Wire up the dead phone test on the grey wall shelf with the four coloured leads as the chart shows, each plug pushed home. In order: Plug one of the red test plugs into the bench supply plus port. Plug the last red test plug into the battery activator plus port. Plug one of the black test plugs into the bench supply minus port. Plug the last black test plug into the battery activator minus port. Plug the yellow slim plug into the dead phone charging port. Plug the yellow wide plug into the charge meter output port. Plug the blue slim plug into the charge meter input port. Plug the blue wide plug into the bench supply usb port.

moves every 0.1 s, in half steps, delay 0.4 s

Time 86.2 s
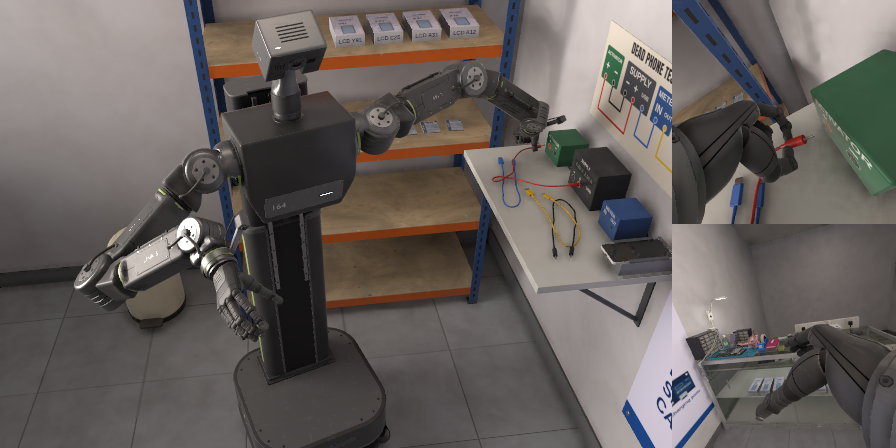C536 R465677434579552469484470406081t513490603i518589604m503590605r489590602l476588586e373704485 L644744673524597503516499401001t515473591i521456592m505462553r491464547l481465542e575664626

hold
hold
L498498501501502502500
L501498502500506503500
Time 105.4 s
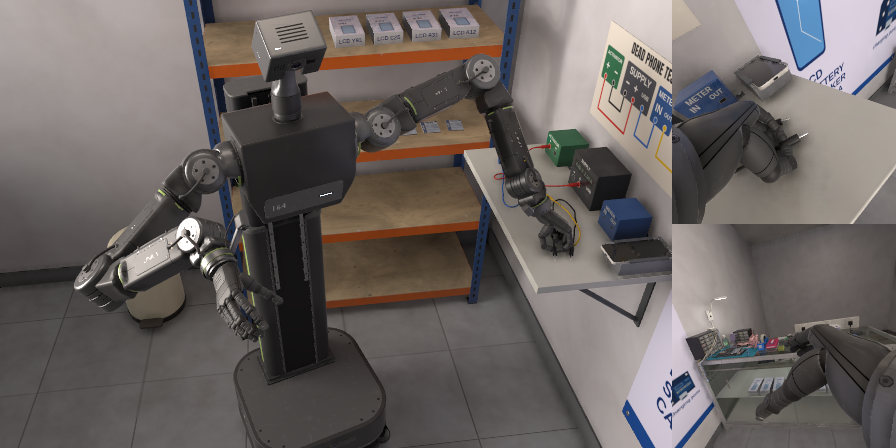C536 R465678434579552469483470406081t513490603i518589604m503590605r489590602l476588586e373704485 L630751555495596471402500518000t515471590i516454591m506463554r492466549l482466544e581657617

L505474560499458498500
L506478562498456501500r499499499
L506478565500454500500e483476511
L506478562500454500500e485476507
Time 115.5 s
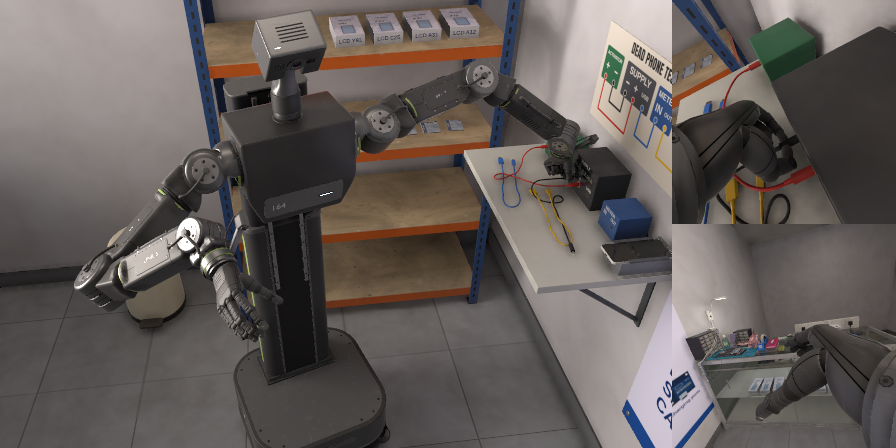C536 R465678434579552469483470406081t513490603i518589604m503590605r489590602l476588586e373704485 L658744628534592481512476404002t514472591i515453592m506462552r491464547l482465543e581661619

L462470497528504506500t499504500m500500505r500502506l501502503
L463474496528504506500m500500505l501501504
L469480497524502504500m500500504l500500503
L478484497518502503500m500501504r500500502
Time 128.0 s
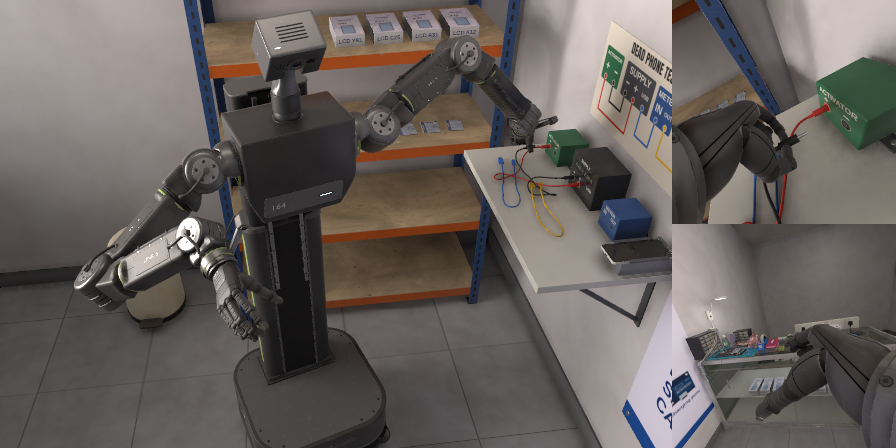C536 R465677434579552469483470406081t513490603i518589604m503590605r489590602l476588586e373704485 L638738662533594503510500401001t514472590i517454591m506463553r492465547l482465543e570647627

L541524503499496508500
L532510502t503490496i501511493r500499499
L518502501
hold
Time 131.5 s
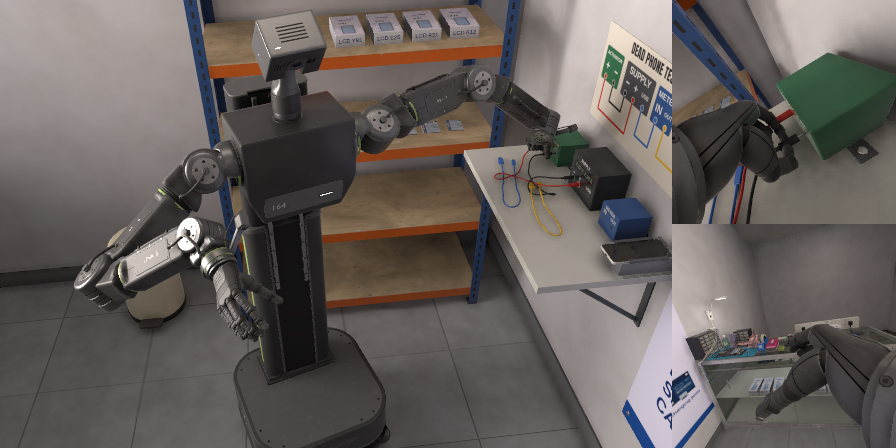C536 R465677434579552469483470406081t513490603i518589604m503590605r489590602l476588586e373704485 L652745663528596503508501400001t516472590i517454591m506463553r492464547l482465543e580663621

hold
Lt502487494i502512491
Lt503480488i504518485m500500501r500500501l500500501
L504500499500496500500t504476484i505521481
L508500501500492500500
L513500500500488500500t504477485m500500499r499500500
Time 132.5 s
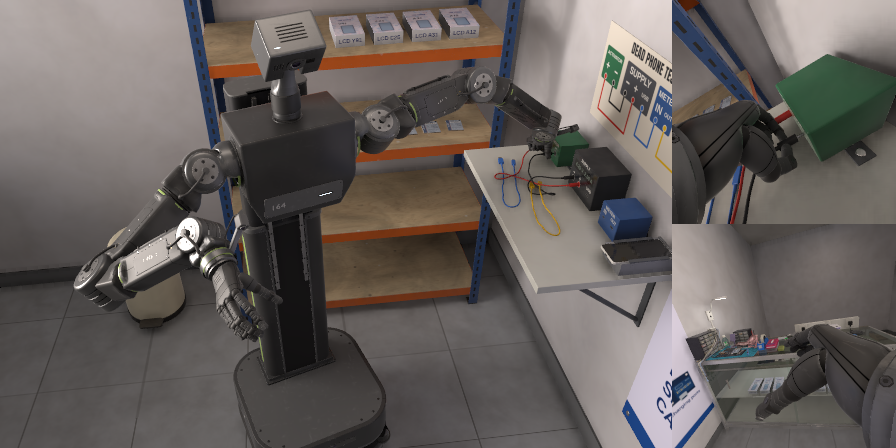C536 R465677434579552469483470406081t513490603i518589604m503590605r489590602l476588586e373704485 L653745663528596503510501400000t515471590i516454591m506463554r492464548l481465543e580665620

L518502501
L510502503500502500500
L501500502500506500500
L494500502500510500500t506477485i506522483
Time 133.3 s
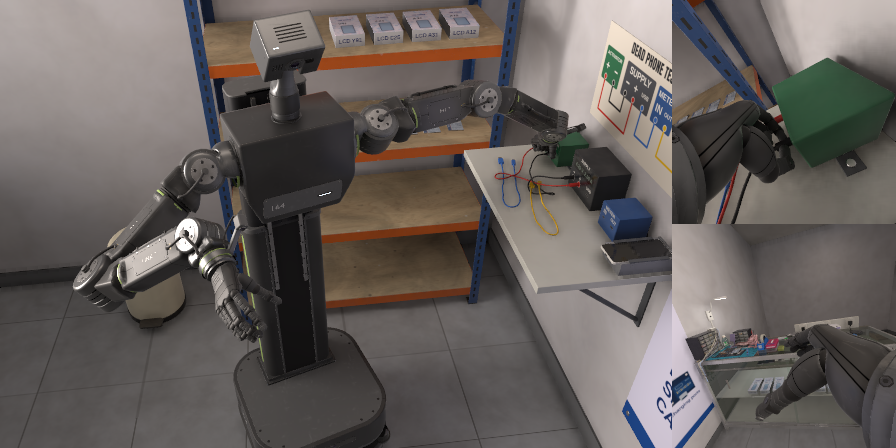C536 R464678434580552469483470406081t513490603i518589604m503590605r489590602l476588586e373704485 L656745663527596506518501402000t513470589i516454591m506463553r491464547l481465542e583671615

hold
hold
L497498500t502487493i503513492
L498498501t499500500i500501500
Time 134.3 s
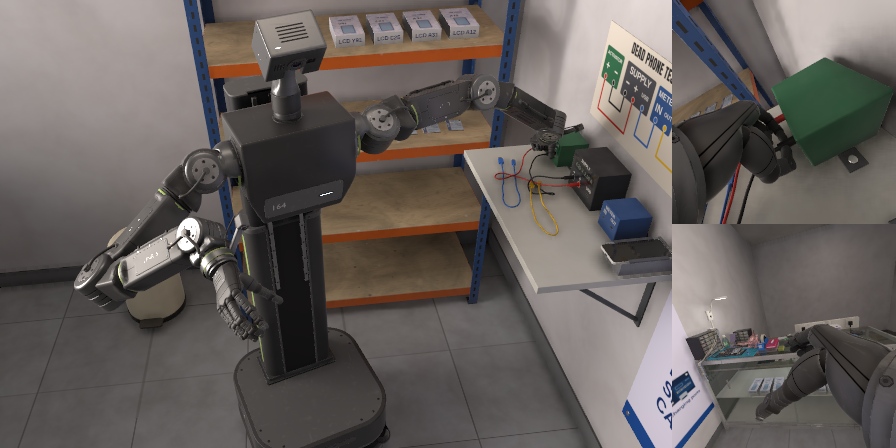C536 R465678434579552469483470406081t513490603i518589604m503590605r489590602l476588586e373704485 L655745663528596505513501401002t513472590i515453592m506463552r491464547l481465542e582668617

L448458496t501504501m500502506r500502505l501502505
L458468495499504498500m500500505r500501503l501501502
L475482497m499499504r500500502l501502503
Lt500499500r500500502l501501502
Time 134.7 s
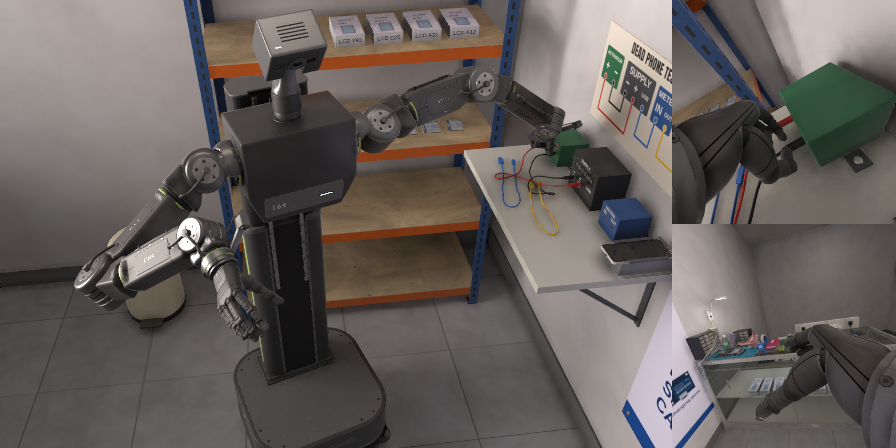C536 R465678434579552469484470406081t513490603i518589604m503590605r489590602l476588586e372704485 L652741663528596505513501401006t514475590i515449591m506463553r491464548l481465543e580661620

hold
Lm500500501r500500502
L497498500r500500502l500500501
hold
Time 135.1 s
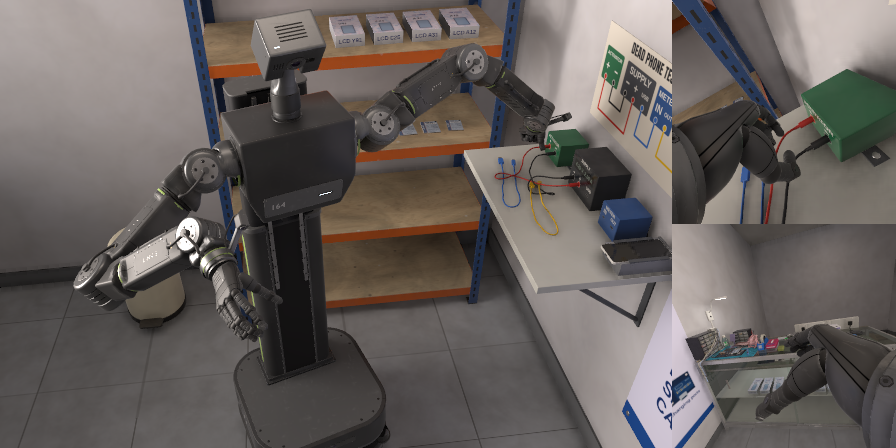C536 R465677434579552469483470406081t513490603i518589604m503590605r489590602l476588586e372704485 L645735662529595504511501401013t514479591i514442592m506464560r491466552l482467547e574651625

L497496490500504500500i500501500l500499501
L493492472500508500500t501493498i501507498m500500499r500499500l500499500
L488488446500514500500t500498500i500502500m500500501r500500501l500499501
L482484423499520498500t500494498i500505498m500500499r500500499l501500500
L478480402499526498500t501488495i502511495m500500498r500500498l500500498
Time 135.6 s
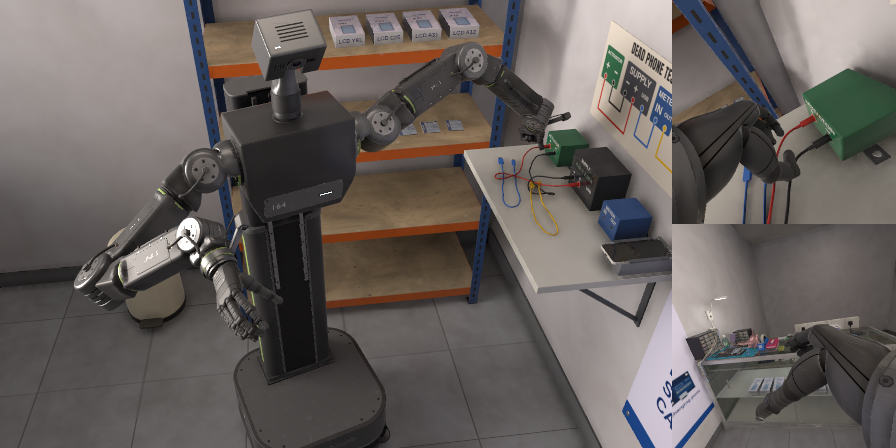C536 R465677434579552469483470406081t513490603i518589604m503590605r489590602l476588586e372704485 L645735662529596503511500401013t514478591i514442592m505463562r492466555l482468549e574650625

L477476388499532498500t500501500i500501500m500500501r500500501l500500501
L476476381500534500500t500504502i499497502m500500501r500500501l500500501
L475478376498534501500m500500502
L475484376498534501500
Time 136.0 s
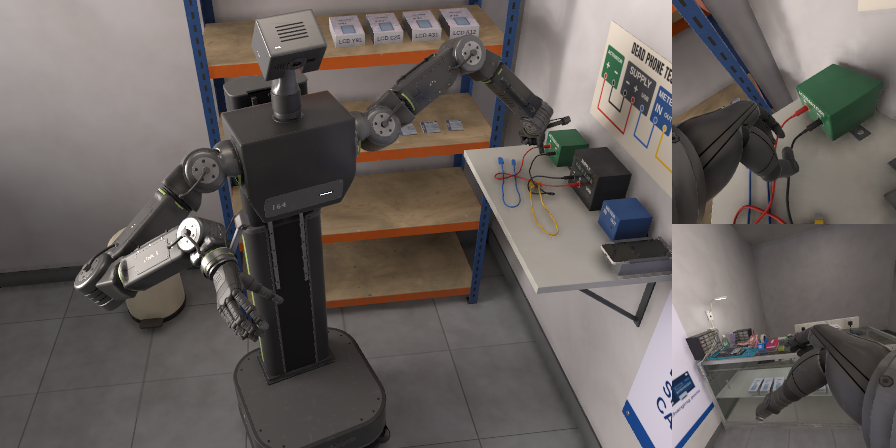C536 R465677434579552469483470406081t513490603i518589604m503590605r489590602l476588586e373704485 L643733652530596501502500400006t515474589i515447590m505463562r492466555l482467550e572646625

L475490376498536501500
L475500376497538500500i500499500
L477508378497540500500
L477516378497540500500
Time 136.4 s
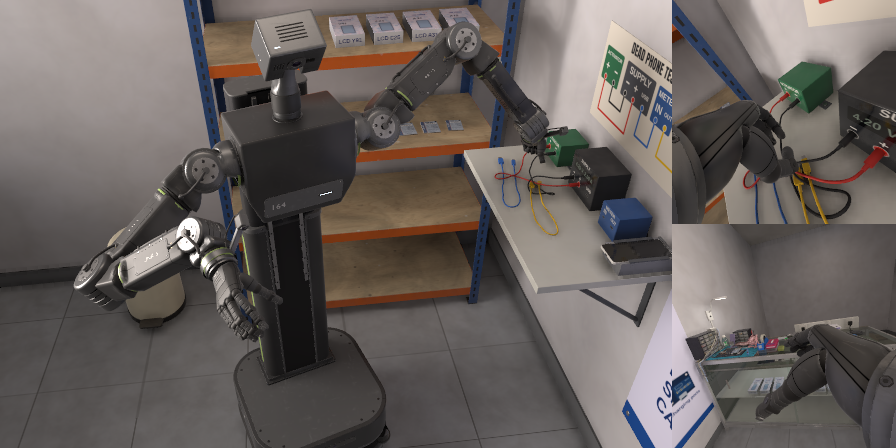C536 R465678434579552469483470406081t513490603i518589604m503590605r489590602l476588586e373704485 L639729631529596495482501402007t515475590i515446591m505464562r492466555l482467550e569638624

L477522378500540500500
L476526381500538500500
L479530387500536500500
L479536397497528500500
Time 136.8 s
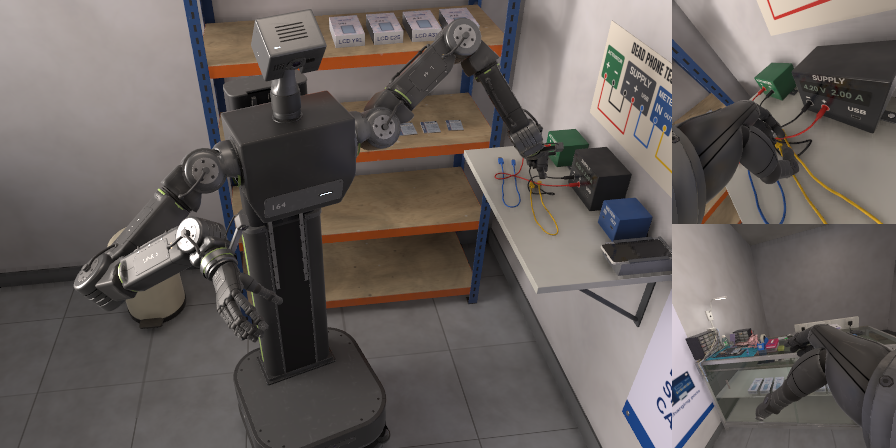C536 R465678434579552469483470406081t513490603i518589604m503590605r489590602l476588586e373704485 L635730610527596489461500408008t515475591i515445592m505464562r492466555l482467550e568636622

L480540411497520500500
L485538430
L490530452
L493520472
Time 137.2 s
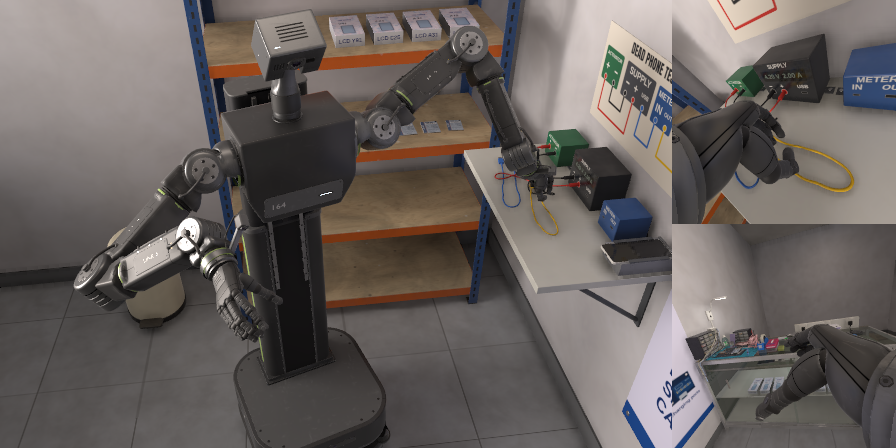C536 R465678434579552469483470406081t513490603i518589604m503590605r489590602l476588586e372704485 L631735589524596484441501419009t515476591i515445592m505464562r492466555l482467550e573640620

hold
hold
L497498500
hold
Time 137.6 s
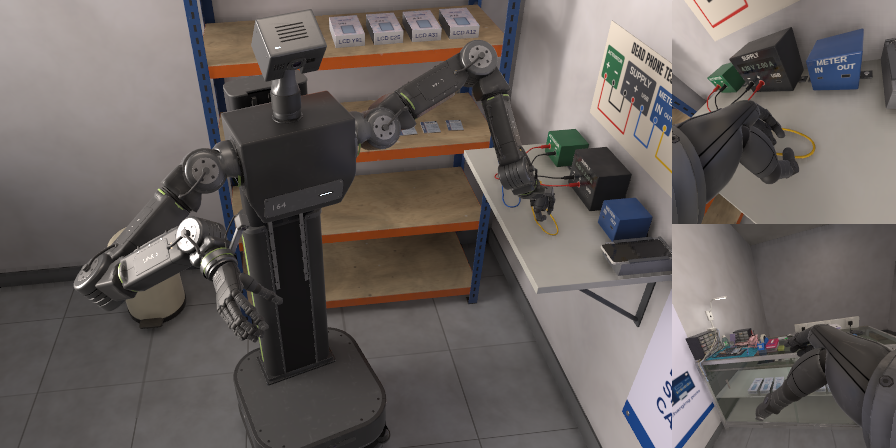C536 R465678434579552469483470406081t513490603i518589604m503590605r489590602l476588586e372704485 L629741577523596481436500423009t515476591i515445592m505464562r492466555l482467550e579648617

hold
L506514495
L514530492
L517542489
L514544492
L506538495
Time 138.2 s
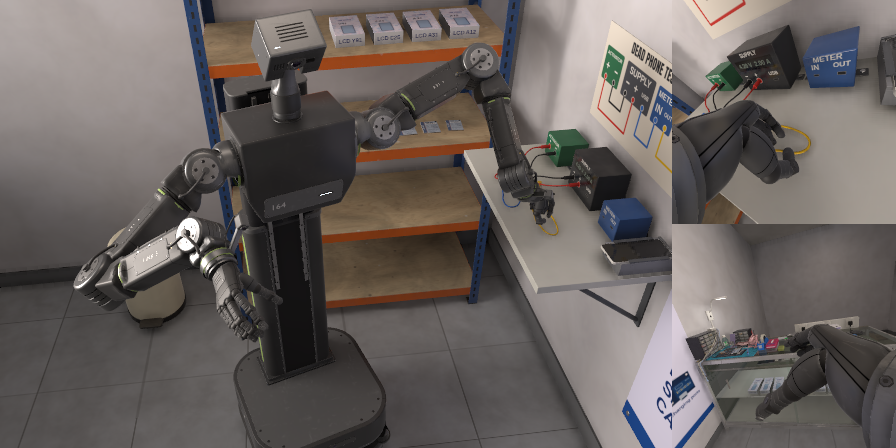C536 R465678434579552469483470406081t513490603i518589604m503590605r489590602l476588586e372704485 L629742576523595481436500423009t515476591i515445592m505464562r492466555l482467550e580649616

L502530499500500500500
hold
L498506501
hold
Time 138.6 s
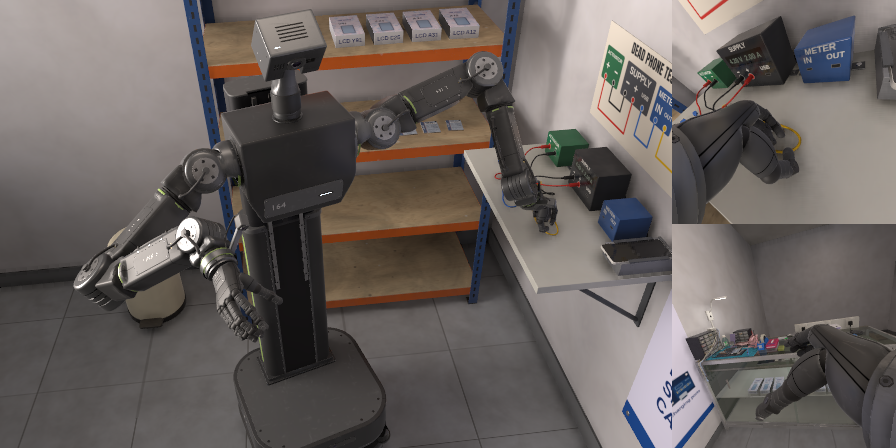C536 R465678434579552469483470406081t513490603i518589604m503590605r489590602l476588586e372704485 L632748574523596481436500423009t515476591i515445592m505464562r492466555l482467550e583655613

hold
Lt500497500i500503500
Lt500495500i501505500
hold
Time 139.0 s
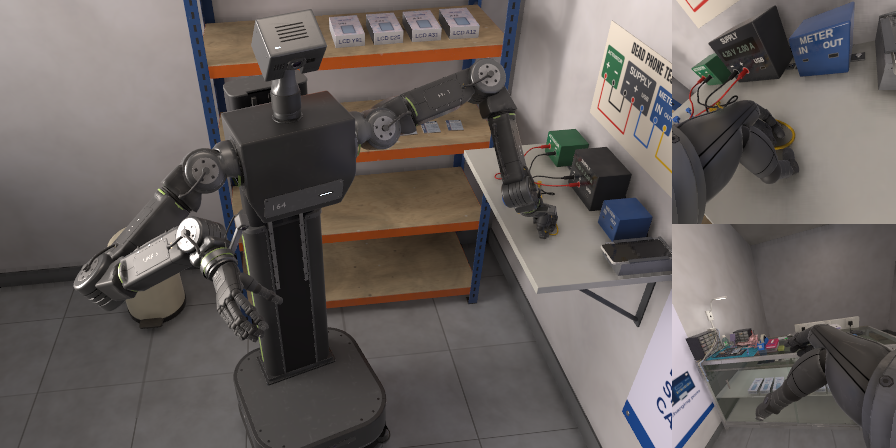C536 R465678434579552469483470406081t513490603i518589604m503590605r489590602l476588586e372704485 L632752574523596481436500423009t515476591i515445592m505464562r492466555l482467550e584658612

Li501505500
Li500505500
Li500505500
Lt500498500i500505500
Lt500497500i501505500
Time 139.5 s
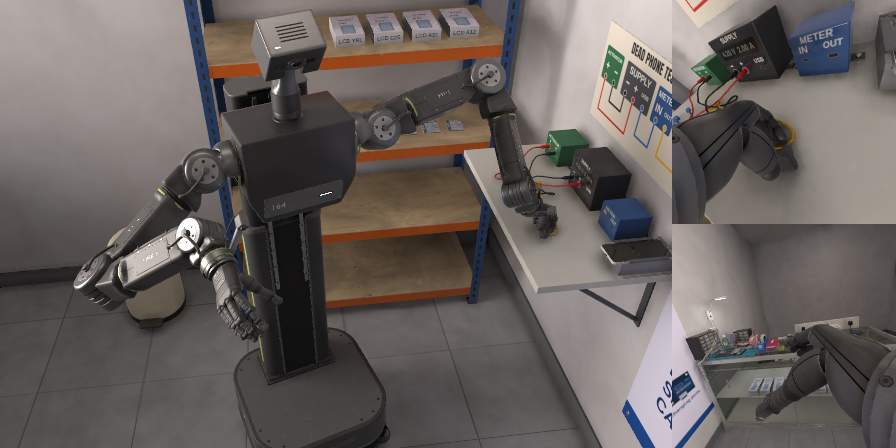C536 R465678434579552469483470406081t513490603i518589604m503590605r489590602l476588586e372704485 L632752574523596481436500423002t515471591i516450592m505464562r492466555l482467550e584658612

Lt500496500
Lt500496500i501504499
Lt500495500i501505498
hold
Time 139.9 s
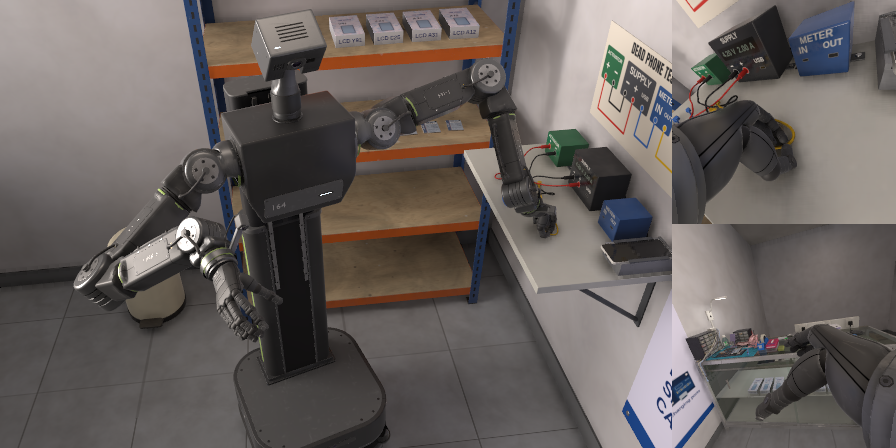C536 R465678434579552469483470406081t513490603i518589604m503590605r489590602l476588586e372704485 L632752574523596481436500423000t515470591i516455592m505464562r492466555l482467550e584658612

Lt500497498i500503498
Lt500494496i500507495m500500498r500500498l500500499
Lt500490493i501511492m500500497l500500498
Lt501488493i502512492r500500497l501500498
Lm500500497l501500498
Li502511492m500500497r500500498l501499498
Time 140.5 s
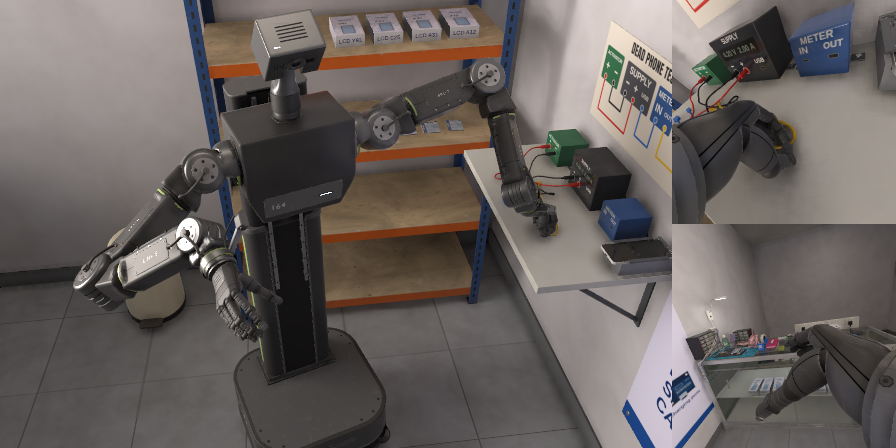C536 R465678434579552469483470406081t513490603i518589604m503590605r489590602l476588586e372704485 L632752574523596481436500423000t515468592i517456593m505464562r492466555l482467550e584658612

Lr500500498
Lm500500497r500500498l500500498
Lr500500498l500500498
Lm500500498r500500498
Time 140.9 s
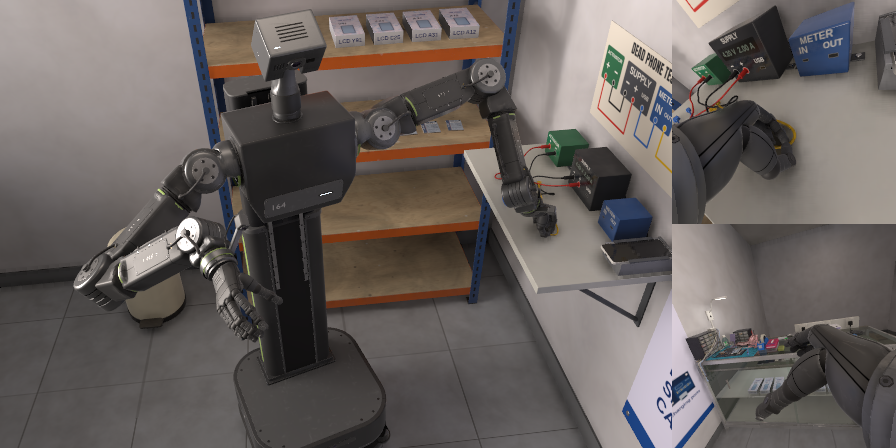C536 R465678434579552469483470406081t513490603i518589604m503590605r489590602l476588586e372704485 L632752574523596481436500423000t515468591i516457592m505463559r492466553l483467548e584658612

Lm500500498r500500498l500500498
L498500491m500500498r500499498
L499500473m500499498l500499498
L498500456
L498500443r500499499
L499500437
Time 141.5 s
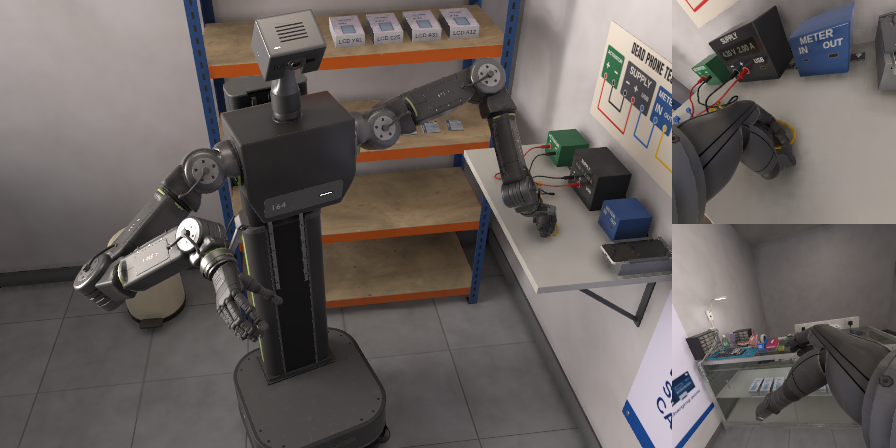C536 R465678434579552469483470406081t513490603i518589604m503590605r489590602l476588586e372704485 L632752574523596481436500423000t515468591i516457592m505463555r492466549l482466544e584658612

L499498434l500499500
L496498434500502500500r499499499
L493500437500504500500
L490498439499506498500t501491495i502508494
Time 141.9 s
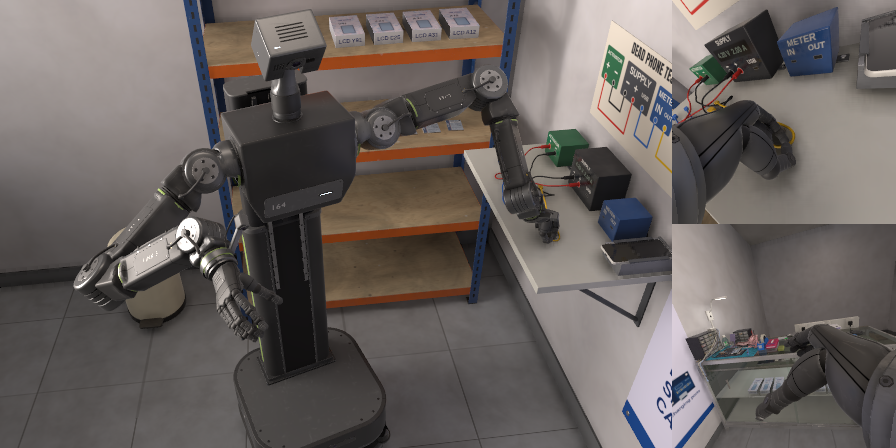C536 R465678434579552469483470406081t513490603i518589604m503590605r489590602l476588586e372704485 L632752566523596481436500423000t515468591i516457592m505462553r492465548l482466543e585662610

L485498443499510498500t500493496i501507495
L482498445499514498500t501492496i502508495
L480500449500516500500t500494497i501506496
L478500453498516501500
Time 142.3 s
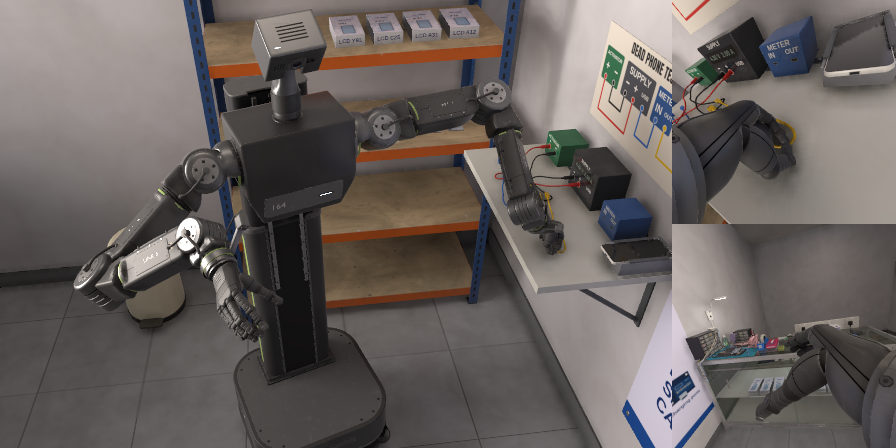C536 R465678434579552469483470406081t513490603i518589604m503590605r489590602l476588586e372704485 L631752555522596481435500424000t515468591i516457592m505462553r491464547l482465543e588669606

L480500459498514501500
Re499500498 L483500465499512498500e505508483
L485500468499512498500e508506484
L484498467499512498500t501493496i502508495e508502481
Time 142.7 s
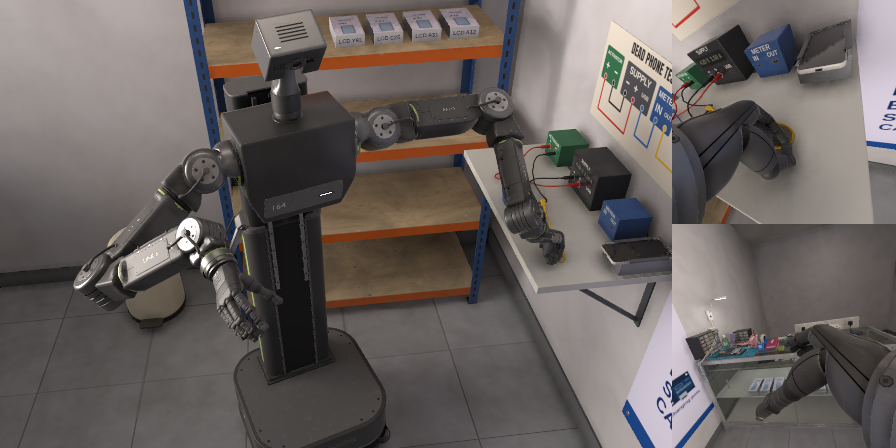C536 R465678434579552469483470406081t513490603i518589604m503590605r489590602l476588586e372704485 L628752545521596479429500429000t515468591i516457592m505462553r491464547l482465543e589674603

L486498473500510500500t501492496i502509495e509500483
Lt501491495i502509494
hold
Lt501493496i502507495
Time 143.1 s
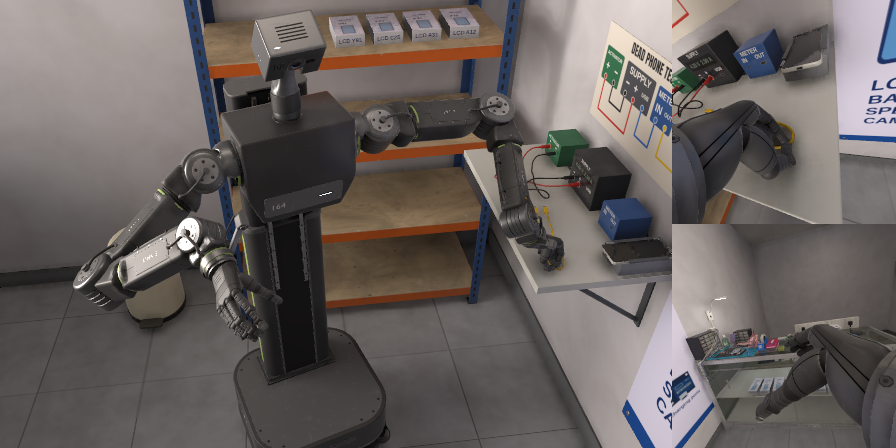C536 R465677434579552469483470406081t513490603i518589604m503590605r489590602l476588586e372704485 L625752539519595477424500435000t515468591i516456592m505462553r491464547l482465543e590676600

Lt500494497i501506496
hold
hold
L500494503502504503500
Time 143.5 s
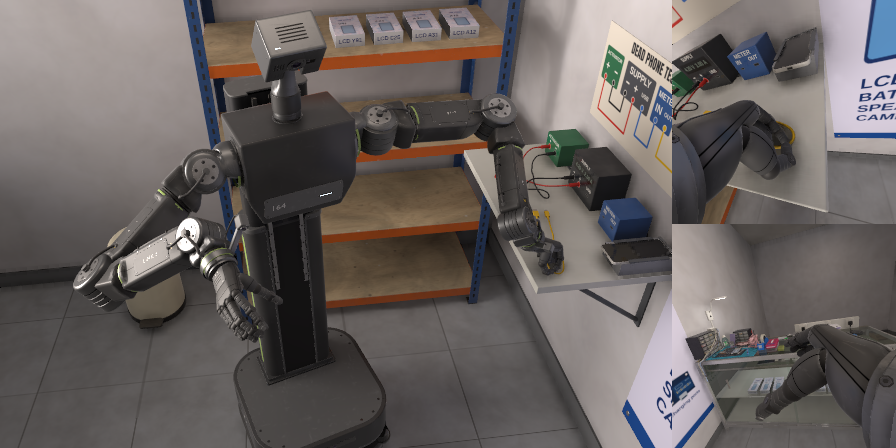C536 R465678434579552469483470406081t513490603i518589604m503590605r489590602l476588586e372704485 L624752536518596477422500437000t515468591i516457592m505462553r491464547l482465543e590676598

L501488504503510508500
L502484509504514512500r500500501
L503482510506516513500
L504482512507516515500
L503482510507516515500
L503482510508516514500
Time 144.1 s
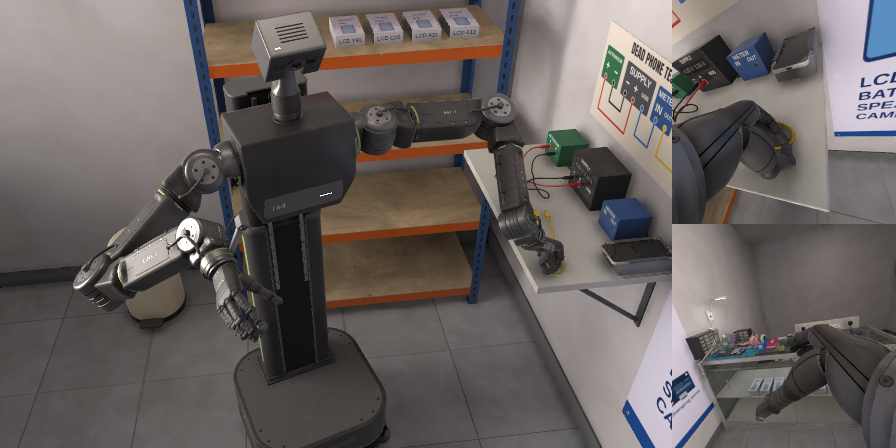C536 R465678434579552469483470406081t513490603i518589604m503590605r489590602l476588586e372704485 L624751536516596478421499439000t515468591i516457592m505462553r491464547l482465543e590676599

L502480512508516514500
L504482527507506515500
L507484548504492512500
L508490568502478509500
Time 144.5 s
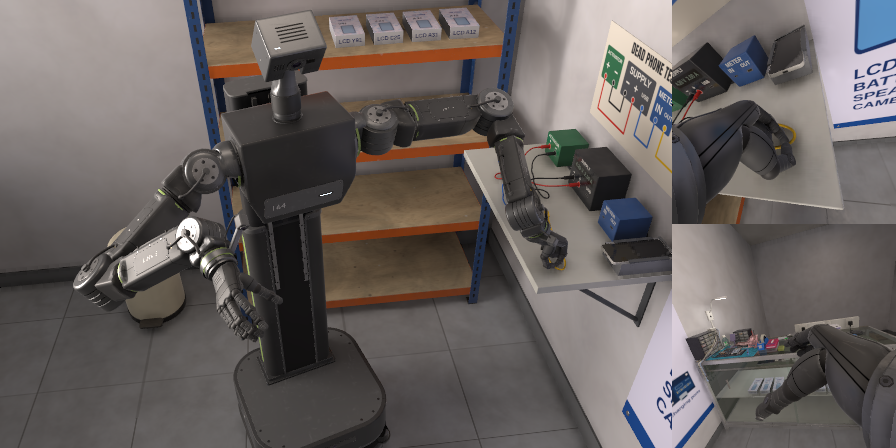C536 R465678434579552469483470406081t513490603i518589604m503590605r489590602l476588586e372704485 L625749538506598480416494447000t515468591i516457592m505462553r491464548l482465543e589674602

L509492582499466506500
L509496588500460503500
L510496589498458501500
L510496589498456501500
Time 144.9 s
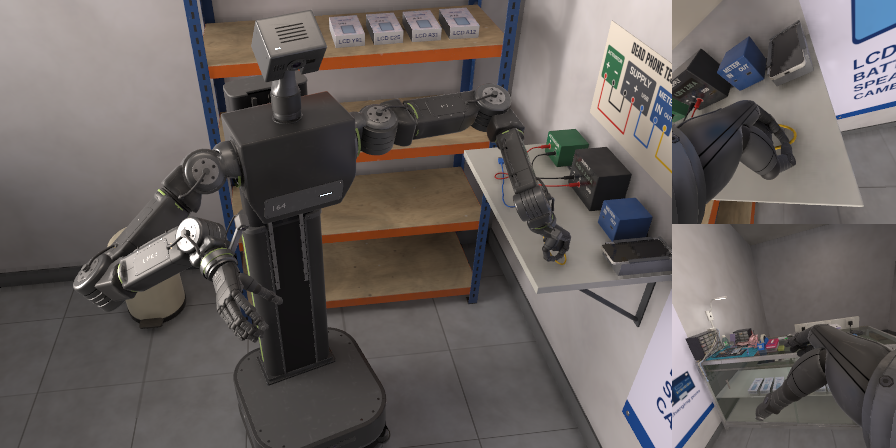C536 R465678434579552469483470406081t513490603i518589604m503590605r489590602l476588586e372704485 L625746542497599484414489450000t515468591i516457592m505462553r491464548l482465543e588672606

L510496589498456501500
L510496589500456500500e481474528
L509496588500458500500e485466520
L509498585500458500500e489460512
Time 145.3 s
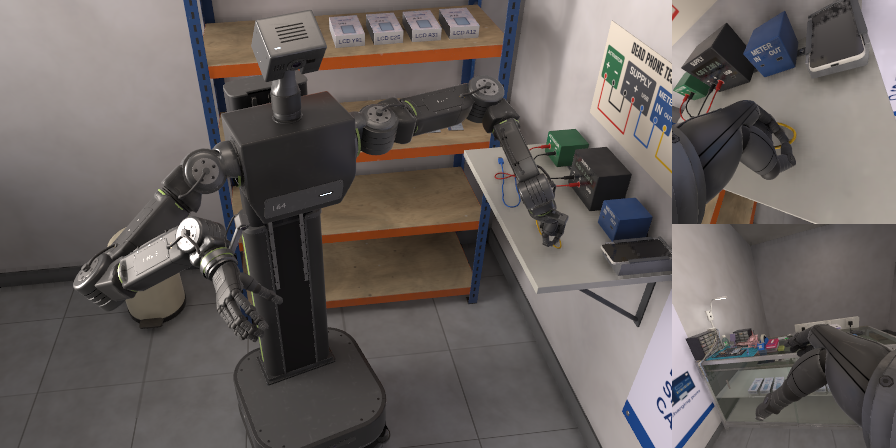C536 R465677434579552469483470406081t513490603i518589604m503590605r489590602l476588586e372704485 L627745557498599483427487433000t515468591i516457592m505462553r491464548l482465543e585670613

L508502578500462503500e492466506
L506516559498472501500e501476494
L504530537500482500500
L495536519
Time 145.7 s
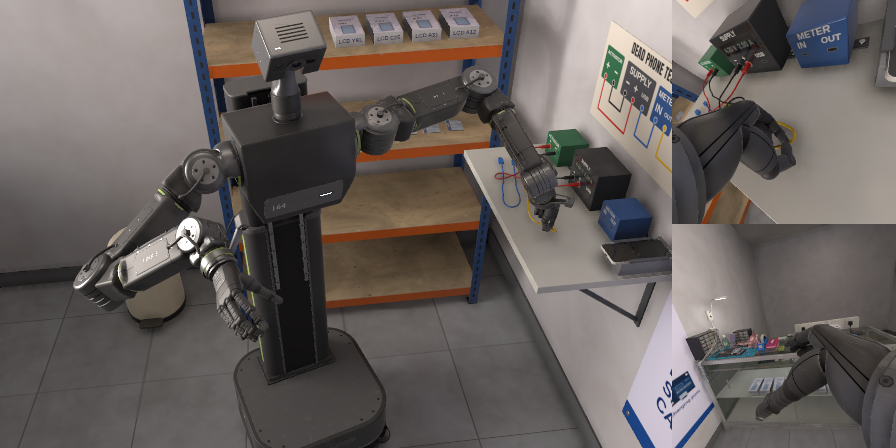C536 R465678434579552469483470406081t513490603i518589604m503590605r489590602l476588586e372704485 L630745572502598482447486416000t515468591i516457592m505462553r491464548l482465543e581665619

L489532509500502500500
L480520503500508500500
L471508502500514500500
L467502503500514500500
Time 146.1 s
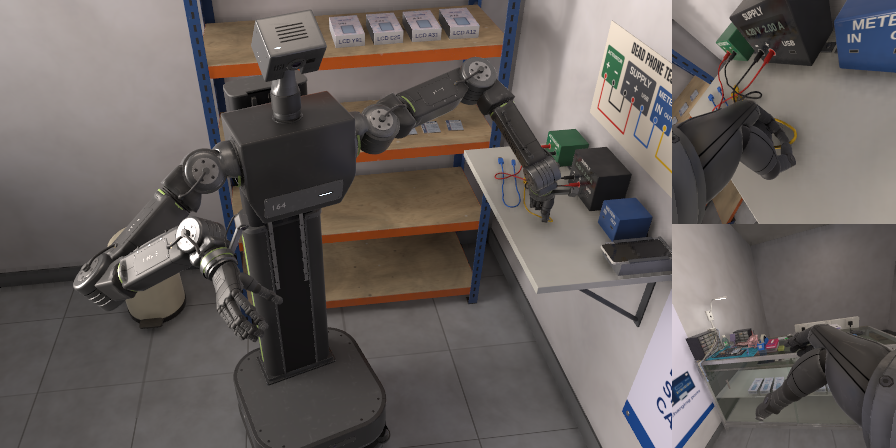C536 R465677434579552469483470406081t513490603i518589604m503590605r489590602l476588586e372704485 L631747583504598482464485408000t515468591i516457592m505462553r491464548l482465543e581661619

L464498503500516500500
L468490502500514500500
L473480501500512500500
L477454503502510496500
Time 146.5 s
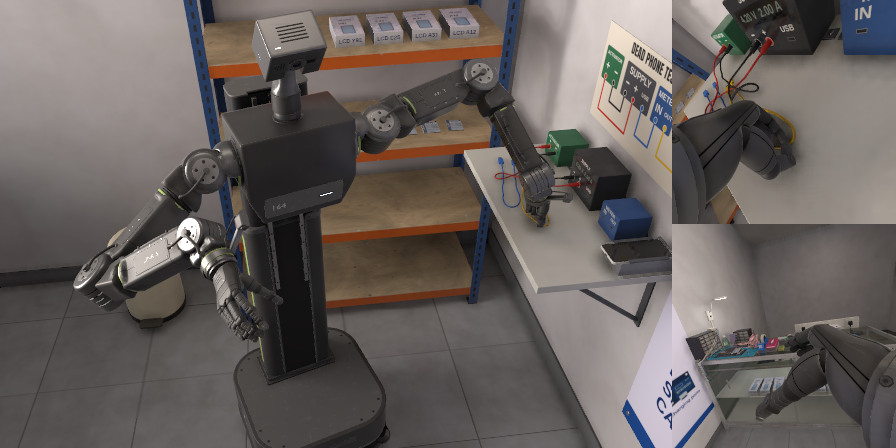C536 R465678434579552469483470406081t513490603i518589604m503590605r489590602l476588586e372704485 L629752584504598482461485409000t515468591i516457592m505462553r491464548l482465543e581661619

L476432502507508492500
L464416500512510483500i501507496e471444515
L452412497516514475500t501492496i502508495r500500499e473430504
L441412496519518469500t501491495i502509494e473418491
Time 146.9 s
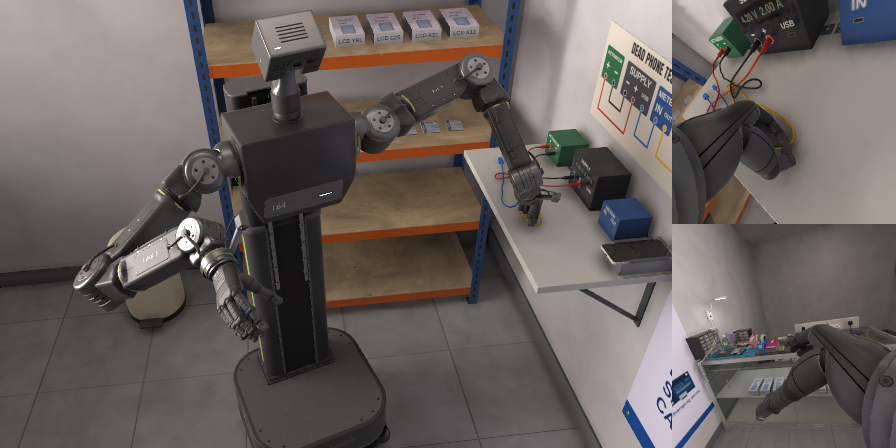C536 R465678434579552469483470406081t513490603i518589604m503590605r489590602l476588586e372704485 L623750584503598482453485413000t515468591i516457592m505462553r491464548l482465543e578658621

L437412494521518468500t501490495i502510494e473416483
L435414496521518468500t501489494i502511493e475414472
L441424496518516471500t501488493i502511492e478412456
L459448497512512480500i502511492e486434460
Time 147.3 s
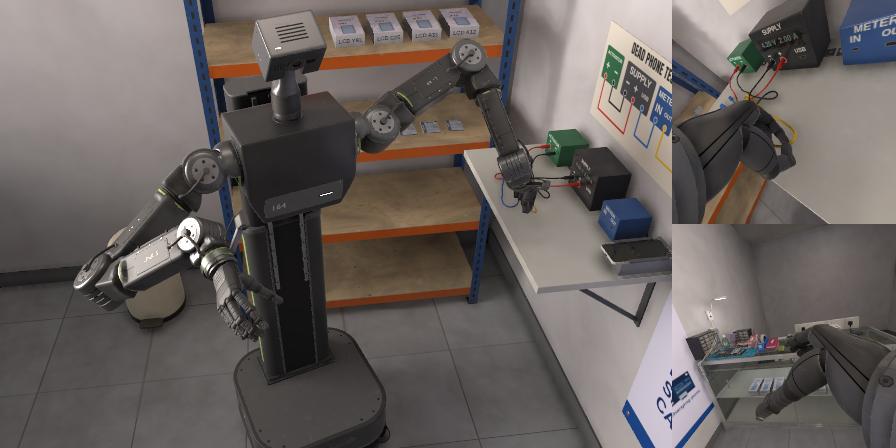C536 R465678434579552469483470406081t513490603i518589604m503590605r489590602l476588586e372704485 L618738584510599487447495415000t515468591i516457592m505462553r491464548l482465543e574649624

Le494464474
hold
Lt501491495i502508494
Lt500494497i501506496
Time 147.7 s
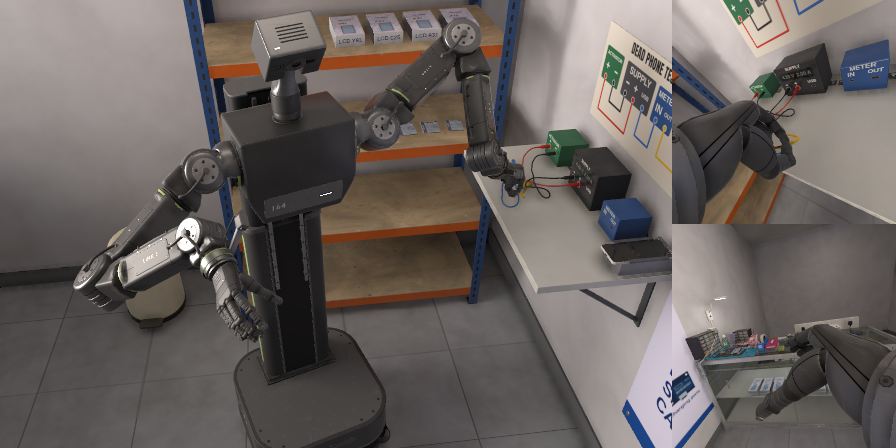C536 R465678434579552469483470406081t513490603i518589604m503590605r489590602l476588586e372704485 L608723584528596497439515422000t515468591i516457592m505462553r491464547l482465543e569634620

hold
hold
hold
L508508491498504504500e507498487
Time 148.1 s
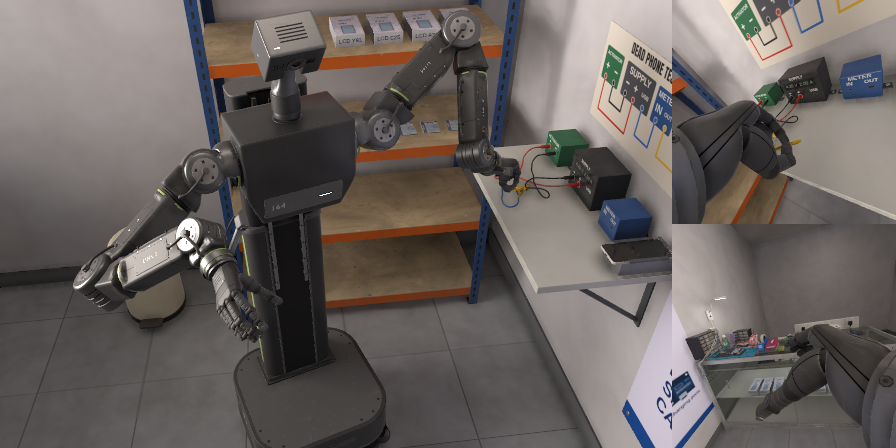C536 R465678434579552469483470406081t513490603i518589604m503590605r489590602l476588586e372704485 L606720583532595498438520424000t515468591i516457592m505462553r491464547l482465543e568630617

L519518479496508508500e514496476
L532530467494514515500e521506475
L539538456491518520500t500493496
L543542451490520523500i501508495
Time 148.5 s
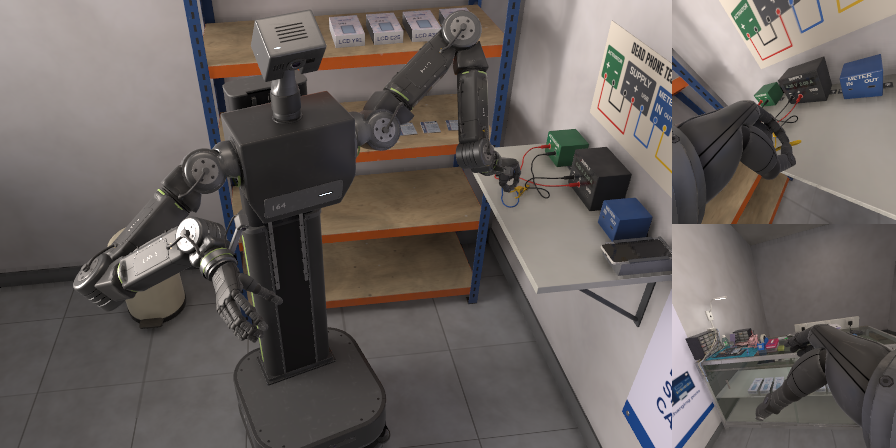C536 R465678434579552469483470406081t513490603i518589604m503590605r489590602l476588586e372704485 L606720583532595498438520424000t515468591i516457593m505462553r491464547l482465543e568630617

L544544449490522523500t501491495i502509494
L544544447489522522500t501490494
L543544442491522520500t500489494i501510493
L535544439492520519500t501488493i502511492
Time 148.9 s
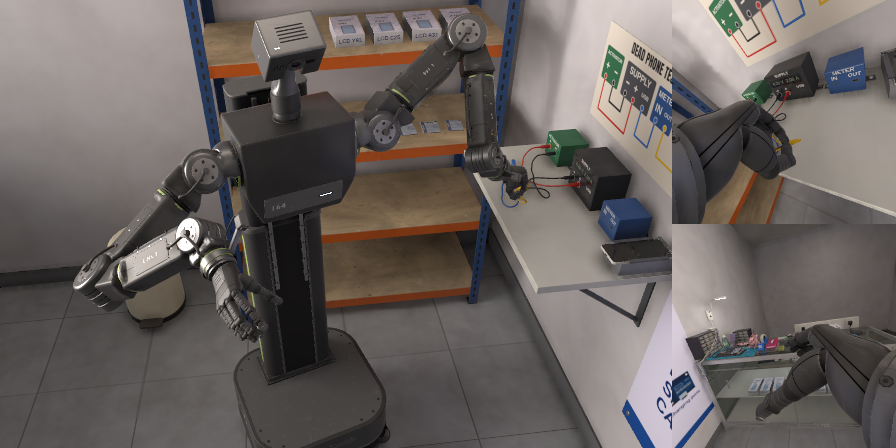C536 R465678434579552469483470406081t513490603i518589604m503590605r489590602l476588586e372704485 L610725578524597494432513428000t515468591i516457593m505462553r491464547l482465543e572631613

L530542435494518515500
L520538433496516511500
L515534432498516507500i502511492
L508532433501514504500
